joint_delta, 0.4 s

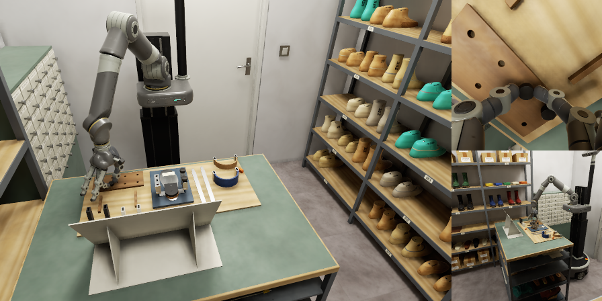R joints 23 45 -8 105 2 36 -2, 528 -258 42, 0 0 -100, 70 -71 0, 19, tips 0 -23 176, 30 115 165, 0 19 178, -30 116 164. Torso joints 863. Base. Camera 1594 -71 858, -80 25 -55, 27 96 4

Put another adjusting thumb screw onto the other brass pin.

R500497500501499502500485t500508497i500490506m500488495r500487508 B500500500
